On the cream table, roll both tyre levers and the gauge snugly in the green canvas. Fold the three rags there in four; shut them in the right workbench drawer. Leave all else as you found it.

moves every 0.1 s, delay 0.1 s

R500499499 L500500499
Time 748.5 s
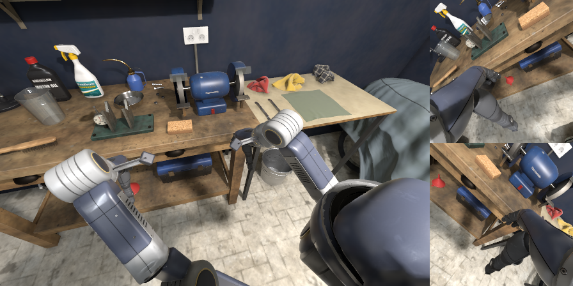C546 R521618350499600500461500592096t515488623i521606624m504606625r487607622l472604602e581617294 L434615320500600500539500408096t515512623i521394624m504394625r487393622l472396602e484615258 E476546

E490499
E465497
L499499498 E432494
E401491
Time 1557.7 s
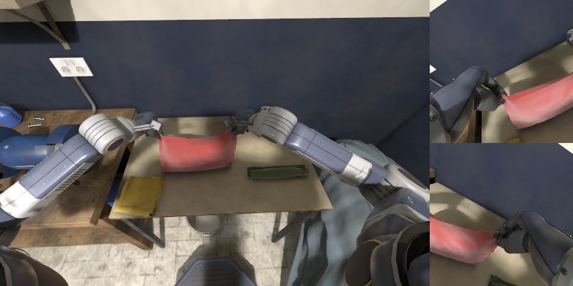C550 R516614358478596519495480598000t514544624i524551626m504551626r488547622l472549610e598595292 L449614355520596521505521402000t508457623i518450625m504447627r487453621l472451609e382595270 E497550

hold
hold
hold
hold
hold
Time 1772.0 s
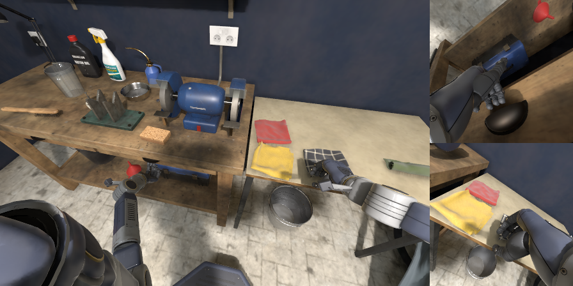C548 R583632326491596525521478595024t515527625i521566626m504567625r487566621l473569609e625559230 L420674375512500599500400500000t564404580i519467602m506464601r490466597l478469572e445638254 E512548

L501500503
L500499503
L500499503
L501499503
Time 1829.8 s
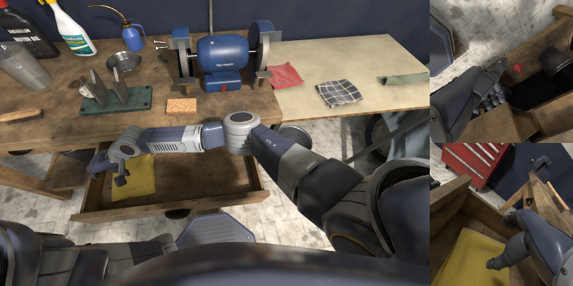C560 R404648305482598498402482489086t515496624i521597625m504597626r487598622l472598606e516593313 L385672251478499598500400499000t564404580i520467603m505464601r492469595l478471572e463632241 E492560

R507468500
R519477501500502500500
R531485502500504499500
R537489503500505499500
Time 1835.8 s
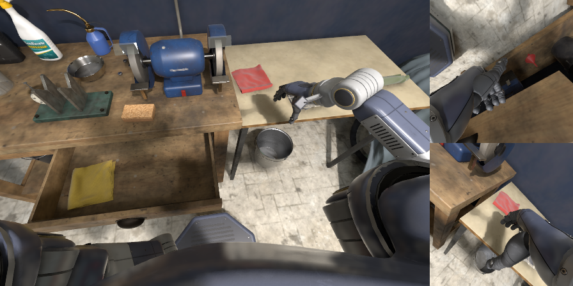C560 R556617350496600508467491594086t515497624i521597625m504597626r487598622l472598606e615584263 L383672251478499597501400500000t564404580i520467603m505464601r492469595l478471572e460632241 E492560

hold
hold
hold
hold
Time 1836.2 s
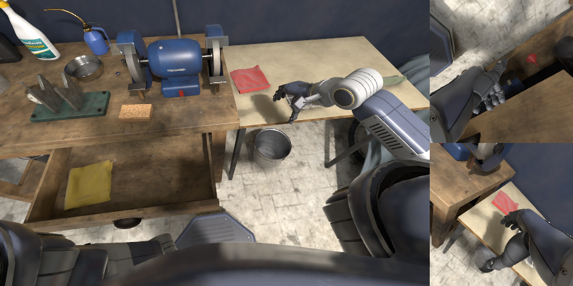C560 R557617350497600509467491594086t515497624i521597625m504597626r487598622l472598606e618584263 L385673252478499598500400499000t564404580i520467603m505464601r492469595l478471572e463632242 E492560

R503501499500500500500
R501500499
hold
hold
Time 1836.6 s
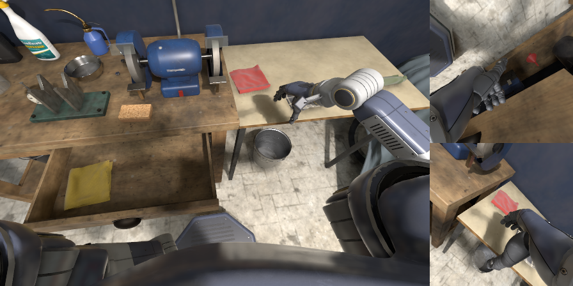C560 R557617350497600509467491594086t515497624i521597625m504597626r487598622l472598606e617584263 L384672252478499598500400499000t564404580i520467603m505464601r492469595l478471572e462632241 E492560

E499496
E499484
E499471
E500471
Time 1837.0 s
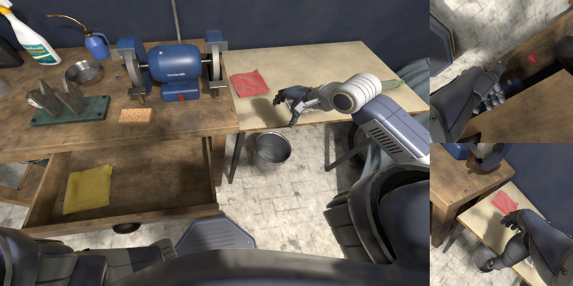C557 R557618350497600509466491594086t515497624i521597625m504597626r487598622l472598606e617585262 L384673251478499597500400499000t564404580i520467603m505464601r492469595l478471572e462633241 E492557

hold
hold
hold
hold
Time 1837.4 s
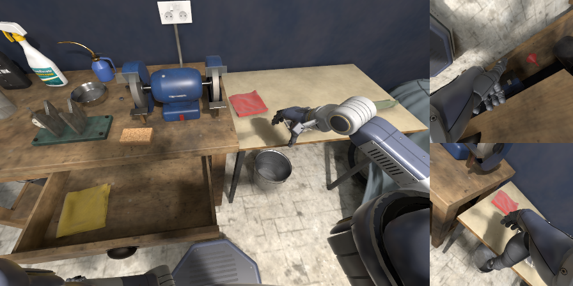C553 R557619349497600509467491594086t515497624i521597625m504597626r487598622l472598606e617586261 L384674250478499598500400499000t564404580i520467603m505464601r492469595l478471572e462634240 E492553

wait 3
R497503512498501500500
R495506526497501500500
R494507531496501501500
R494507531496501501500
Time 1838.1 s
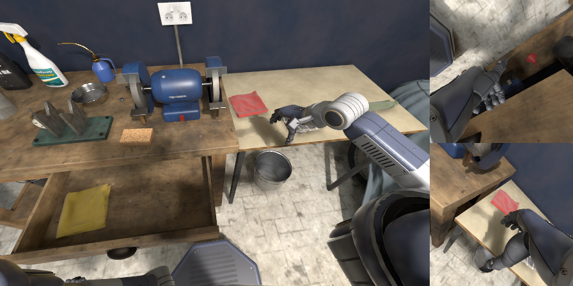C553 R556621358496600504468495595086t515497624i521597625m504597626r487598622l472598606e615585271 L384674250478499598500400499000t564404580i520467603m505464601r492469595l478471572e462634240 E492553

R495507530497501500500e491494531
R495506530497502500500
R494506530497502500500
R494506530496501500500
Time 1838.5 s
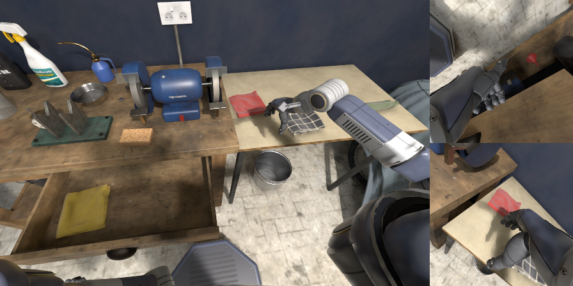C553 R554624371496600498470501595086t515497624i521597625m504597626r487598622l472598606e610583285 L384674250478499597500400499000t564404580i520467603m505464601r492469595l478471572e462634240 E492553

R494507530496501501500
R494507530497502501500e483495527
R492509531497502500500e480493529
R489511532497501498500
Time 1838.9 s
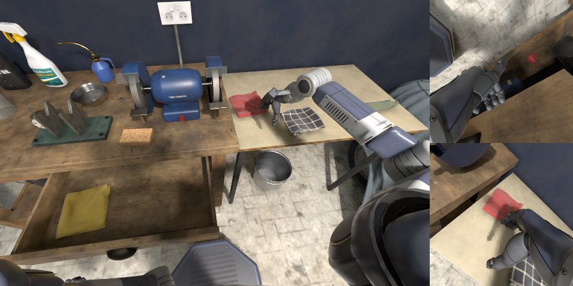C553 R551628385495599491472507596086t515497624i521597625m504597626r487598622l472598606e602581298 L384674250478499598500400499000t564404580i520467603m505464601r492469595l478471572e462634240 E492553

R487513533496501498500
R488513533496502499500
R488513533497502499500
R489513531497502498500
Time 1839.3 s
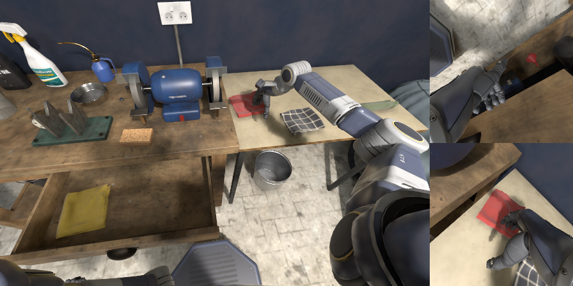C553 R546635400496599485474514596086t515497624i521597625m504597626r487598622l472598606e587580312 L384674250478499597500400500000t564404580i520467603m505464601r492469595l478471572e462634240 E492553

R492514520
R497514510
R500515505
R500514503
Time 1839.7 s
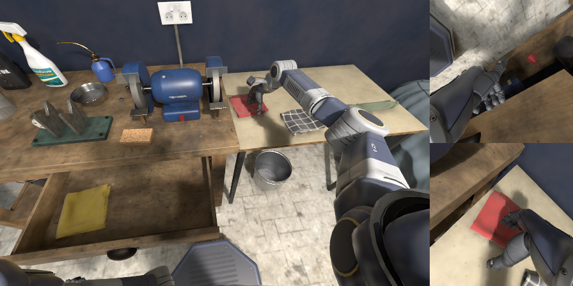C553 R544640406497598483475516596086t515497624i521597625m504597626r487598622l472598606e578581317 L385674250478499598500400499000t564404580i520467603m505464601r492469595l478471572e462634240 E492553

R499511502
R499508500
R500506499
R501505499
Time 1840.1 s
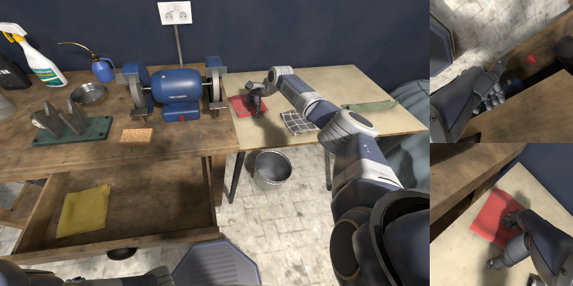C553 R544645407498599483475516596086t515497624i521597625m504597626r487598622l472598606e576583317 L384674250478499597500400499000t564404580i520467603m505464601r492469595l478471572e462634240 E492553

R500503499
hold
hold
hold
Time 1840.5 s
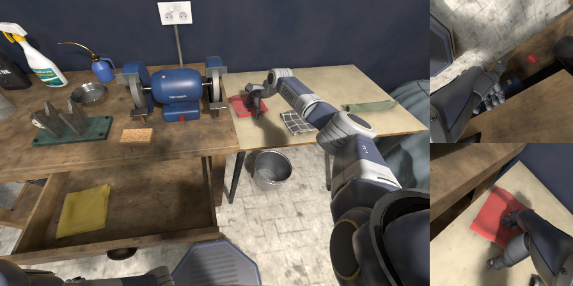C553 R544647407497599484475515596085t515497624i521597625m504597625r487598622l472598606e576584317 L384674250478499598500400499000t564404580i520467603m505464601r492469595l478471572e462634240 E492553

R500501499
hold
R500502498
hold
R500502498499499501500m500501500
R501502494
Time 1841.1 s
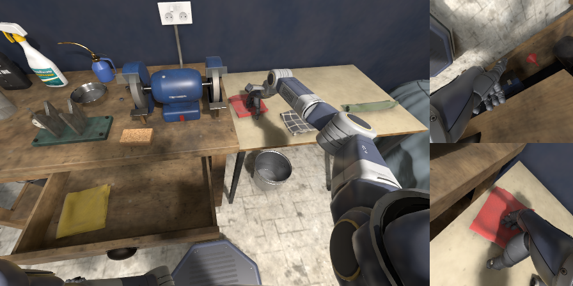C553 R544647407497599484474515596085t515497624i521597625m504597625r487598622l472598606e576584317 L384674250478499598500400499000t564404580i520467603m505464601r492469595l478471572e462634240 E492553

R502502486499501500500
R503502481
R504502479m500498500
R504502478498501500500m500497500
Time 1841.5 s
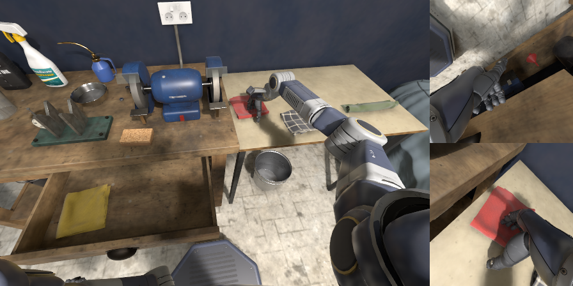C553 R545647400497599484476514596087t515497624i521597625m504600624r487598622l472598606e583586312 L384674250478499598500400499000t564404580i520467603m505464601r492469595l478471572e462634240 E492553

R503502478m500496501
R503502479499502500500
R503502479m500496501
R504502479
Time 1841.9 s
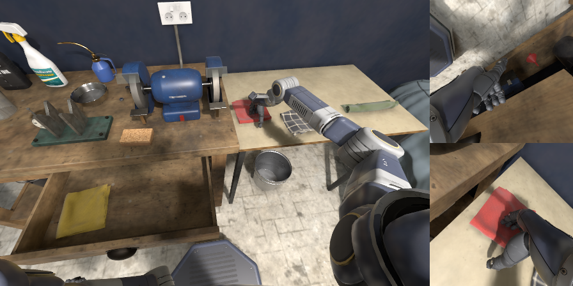C553 R546647392496599485478514596086t515497624i521597625m504598625r487598622l472598606e590589306 L384674250478499598500400499000t564404580i520467603m505464601r492469595l478471572e462634240 E492553

R504502479498501500500
R503502479
R503503478498501499500m500497501
R503503478498501499500
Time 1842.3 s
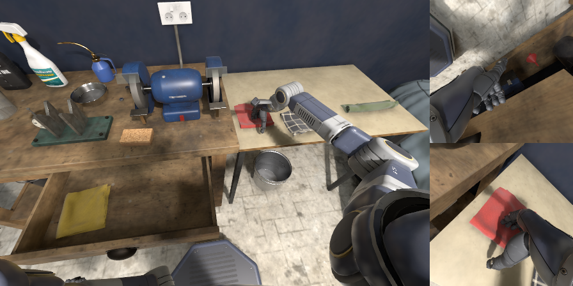C553 R547647385496599485479514597086t515497624i521597625m504598625r487598622l472598606e595591300 L384674250478499598500400499000t564404580i520467603m505464601r492469595l478471572e462634240 E492553

R504502479498502500500
R504503479m499497501
R503503478498501500500
R503503478
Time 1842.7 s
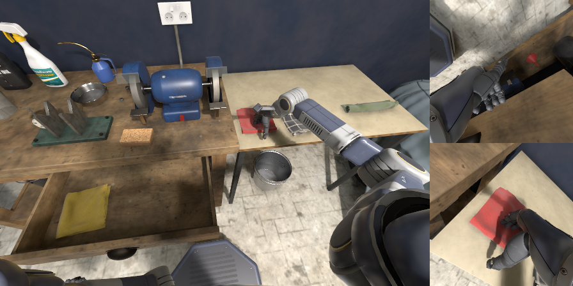C553 R549647376496599485481514597085t515497624i521597625m503597625r487598622l472598606e600594294 L384674250478499598500400499000t564404580i520467603m505464601r492469595l478471572e462634240 E492553

R503503479498501500500
R503503479498502500500m500497501
R504503478
R503503482
